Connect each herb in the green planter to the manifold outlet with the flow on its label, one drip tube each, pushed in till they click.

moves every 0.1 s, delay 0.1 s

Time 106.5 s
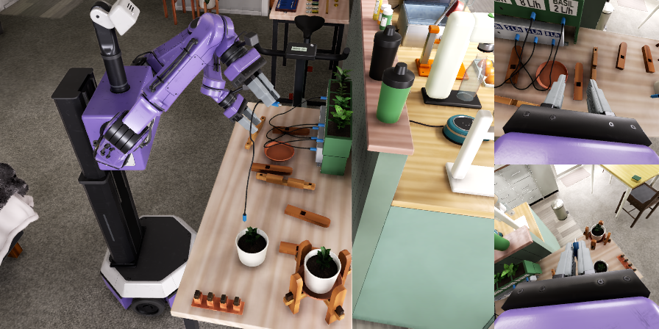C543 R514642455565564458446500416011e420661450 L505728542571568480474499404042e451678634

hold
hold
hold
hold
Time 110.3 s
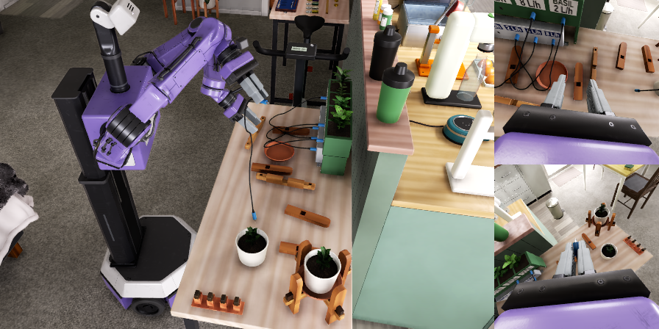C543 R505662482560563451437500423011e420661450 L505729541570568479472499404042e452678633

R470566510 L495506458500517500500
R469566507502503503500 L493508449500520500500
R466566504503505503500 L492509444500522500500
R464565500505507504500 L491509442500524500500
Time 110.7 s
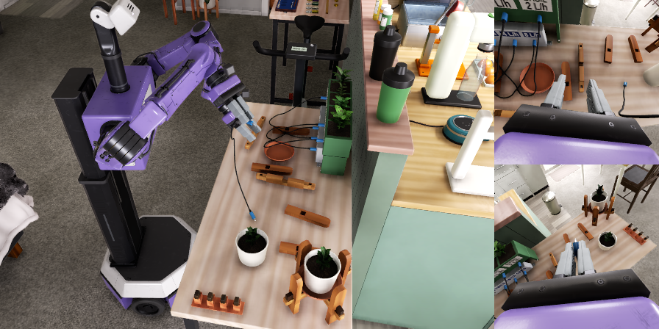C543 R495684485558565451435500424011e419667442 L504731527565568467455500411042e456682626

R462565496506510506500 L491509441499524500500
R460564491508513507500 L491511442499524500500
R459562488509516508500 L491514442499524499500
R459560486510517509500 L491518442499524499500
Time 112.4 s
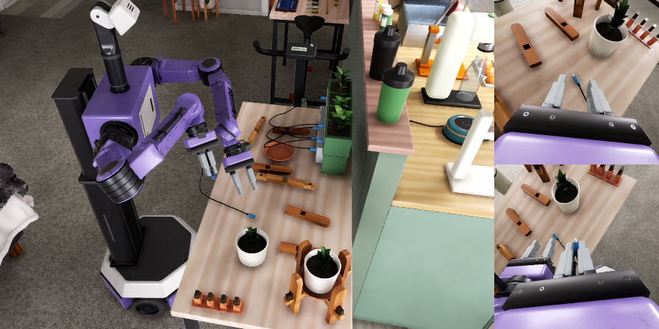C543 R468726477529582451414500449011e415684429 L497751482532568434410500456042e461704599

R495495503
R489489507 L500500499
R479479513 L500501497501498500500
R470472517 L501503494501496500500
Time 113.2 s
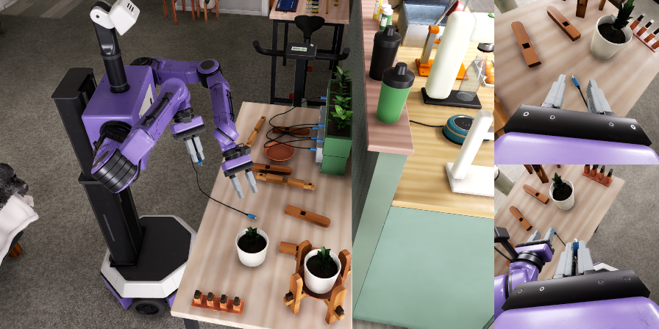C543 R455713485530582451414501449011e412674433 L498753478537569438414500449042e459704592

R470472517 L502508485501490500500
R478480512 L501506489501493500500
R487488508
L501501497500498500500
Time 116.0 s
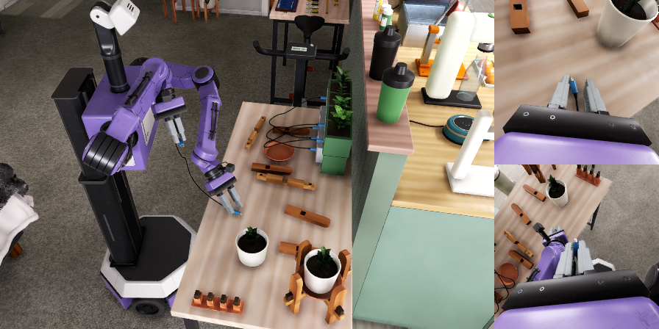C543 R444703491529582451414500449011e409667437 L487769476549571449428500431030e457706584

hold
hold
hold
L500500500500500501470
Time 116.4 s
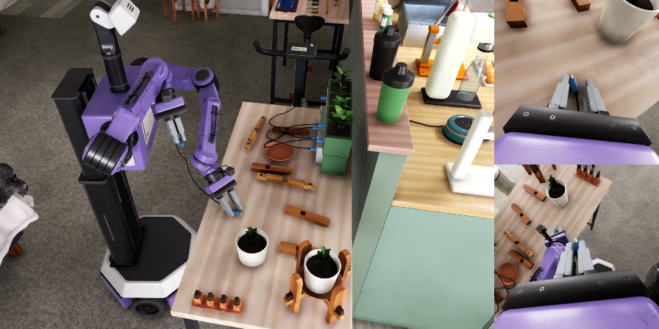C543 R444703491529582451414500449011e409667437 L486771476549571449428500431030e457707584

hold
hold
hold
R501501501 L500499500
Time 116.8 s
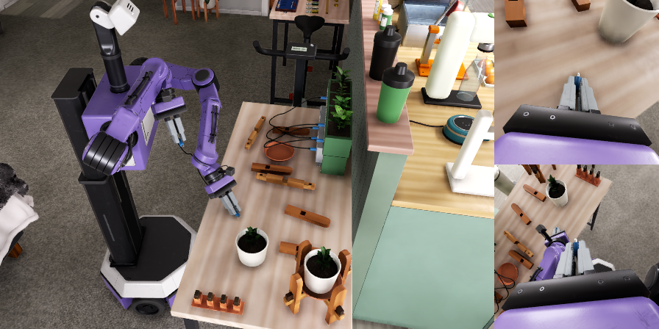C543 R444703491529582451414500449011e409667437 L486771476548571449428499431011e457707584

R503505502499499500500 L500490501
R507511503499497499500 L502481503
R512519506498495499500 L510473517500498499500
R518526509498493498500e520507503 L519472532500497499500
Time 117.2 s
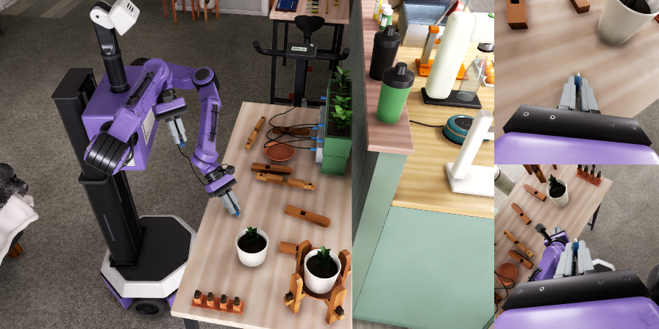C543 R446705491530582451415500448011e411668437 L487767477548571449428500431011e457704586

R527530514498490498500e525506507 L527475548500495499500
R534530518498489497500e529506510 L532479557500494500500
R541526521497487497500 L534482562500493500500
R545520522497487496500 L536484563500493500500
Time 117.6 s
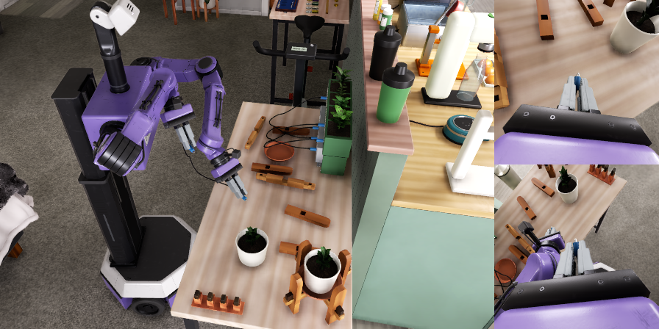C543 R454714496537579452421500439011e420670440 L495759491552570451431500427011e461698601

R548514523497488496500 L536484563500493500500
R549509524498488496500 L536484564500493500500
R550505525498489497500 L535484564500493499500
R550503525498488497500 L535484564500493499500
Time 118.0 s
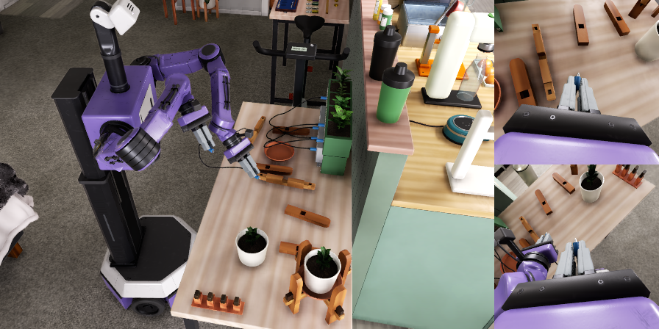C543 R470719503546576455429501429011e430671447 L506754512556570455437500422011e461694619

R551502525497489497500 L535482563500493499500
R551502525497489496500 L535479562500493500500
R551502525497489496500 L533475560500493500500
R550502525497489496500 L533469558500493500500
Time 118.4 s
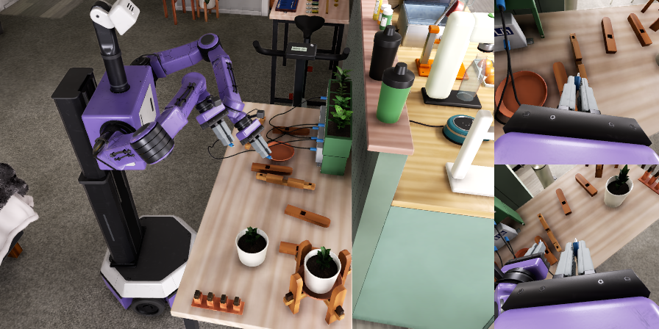C543 R486720512554574459438500421011e437671454 L518748533559570459443500418011e458692634

R550502524498489496500 L530462554500493499500
R549501524498489497500 L528455550500493499500
R546501522498489497500 L525451545500493499500
R541501520498491497500 L522450539499493500500
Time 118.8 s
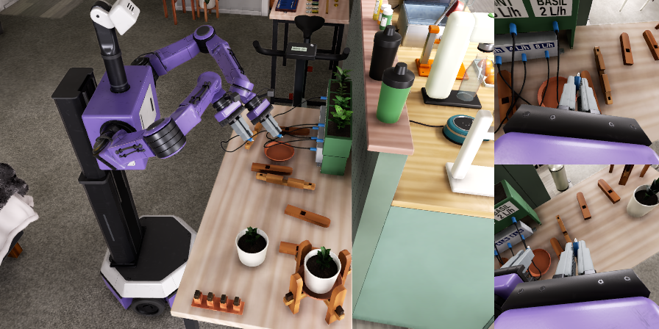C543 R502721520560571463448500415011e444674461 L527736550563569464450501413011e452688644

R532501516498493497500 L517457531
R524500511499495498500 L512467523500496500500
R514499506 L507481513
R507499503500498499500 L504490506
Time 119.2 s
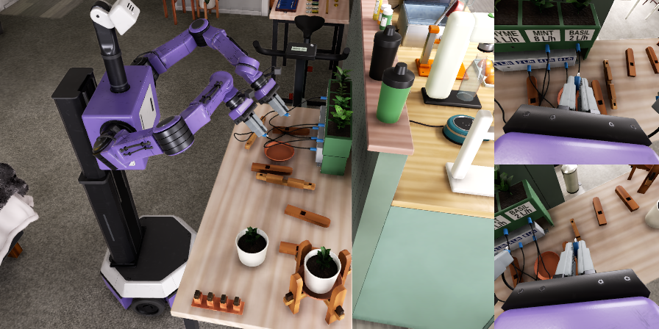C543 R512722525565569467455499411011e447676465 L533723560565569467455500411011e449684647

hold
hold
hold
hold
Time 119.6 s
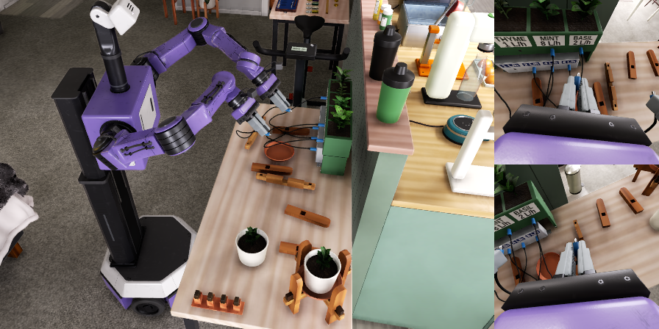C543 R513721525566568468456500410011e447676465 L533721561565569468455500410011e449684647

hold
B504500503
B516500511
B530501522
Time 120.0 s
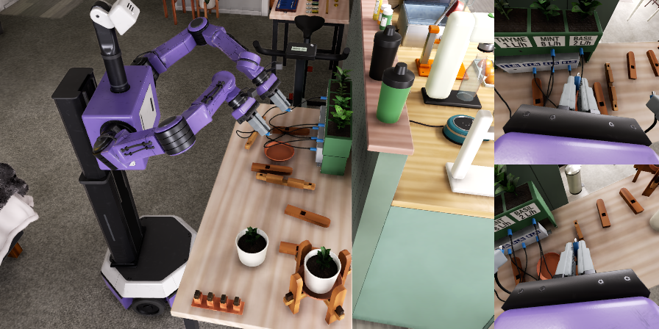C543 R514721526566568468456500410011e450676465 L535720562566568468456501410011e451684648

L505503501 B536501530
B530501526
B516501515
L493495499 B509501515
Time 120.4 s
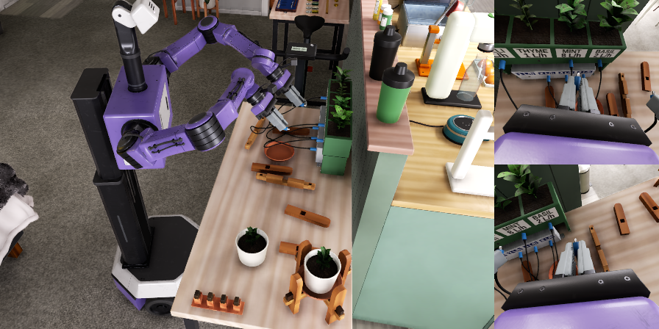C543 R532723536567569472462499407011e468676471 L550723574566569472462500408011e457684653

B513501525
B522501542
L505504503 B529502554
R510506505 L509508505499500501500 B531502556
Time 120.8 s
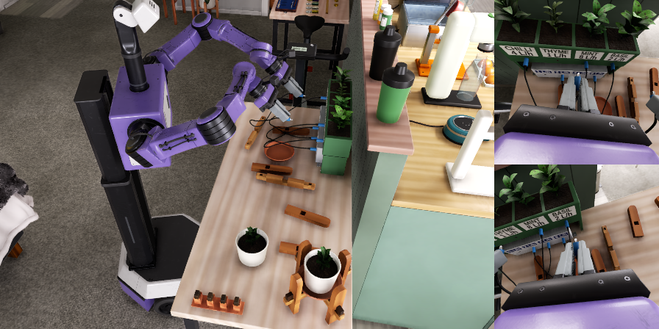C543 R535720548571568479471501404011e478676477 L549720586570568479470501405011e455684658

L503503504 B526502548
B517501531
R492495496 L492494496 B506501512
L495496494
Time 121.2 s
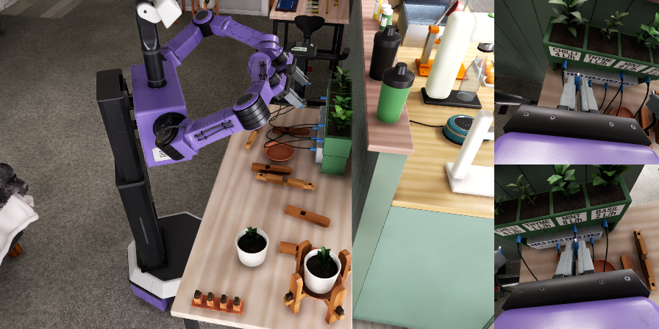C543 R546722569572568487482499402011e499676493 L555721610572568487482500402011e450684668

L500499495
R502501499
hold
hold
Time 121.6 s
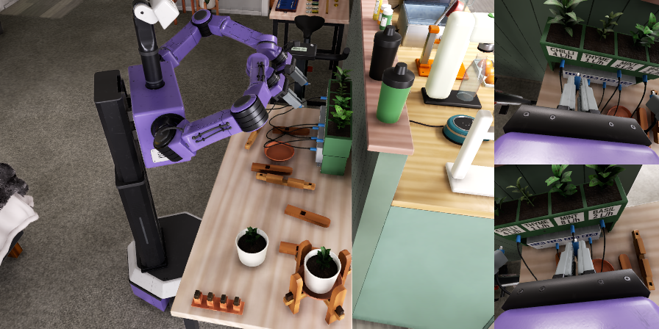C543 R546722568572568487482500402011e499676492 L555721608572569487482500402011e450684668

hold
hold
hold
hold
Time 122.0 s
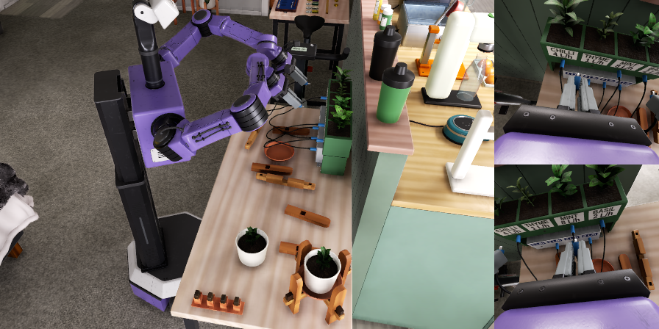C543 R545721567572568487482500402011e498676492 L555721607572568487482500402011e450684668

hold
hold
hold
B500500500
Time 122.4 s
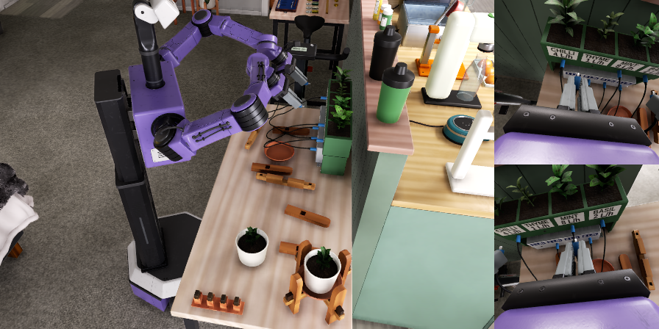C543 R545721568572568487482500402011e499676492 L555721608572568487482500402011e450684668

hold
hold
R504504499500500501500 L501508500
R510508498 L503518500
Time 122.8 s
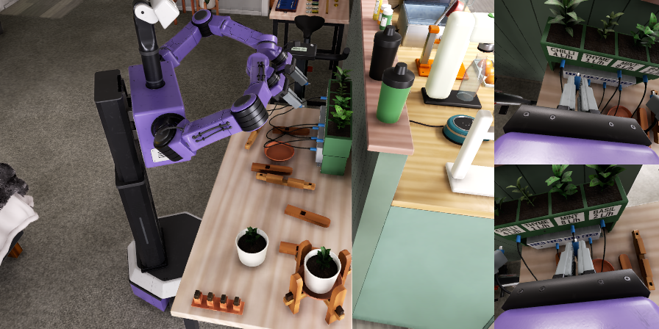C543 R546722568572568487482500402011e499676492 L555722608572568487482500402011e450684668

R518516497501500502500 L505533500
R524523497501500503500 L508545501
R527528496 L509555501
R525529496 L510560501
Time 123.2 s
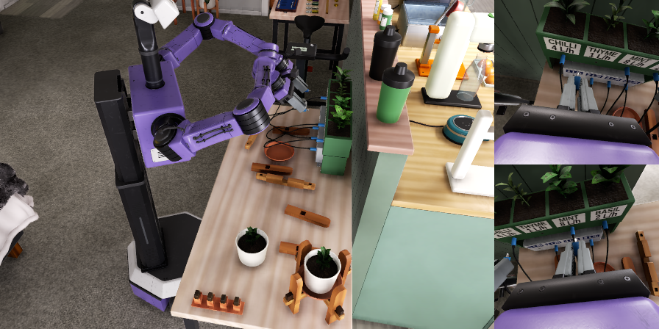C543 R552728567570570487482500402011e501681491 L557734608572569487482500402011e453689668

R520525496 L510561500
R514519497 L511560500
R507512499 L514556499500500499500
L517550498
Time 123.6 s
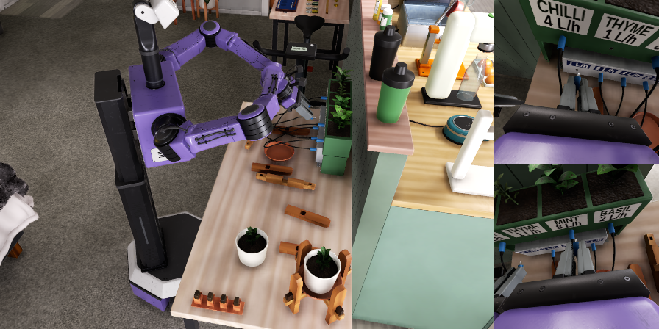C543 R558735566570571487482500402011e503685491 L561754608572569487482500402011e458698666

R501502500 L518536496
L517522497
L513511498
hold
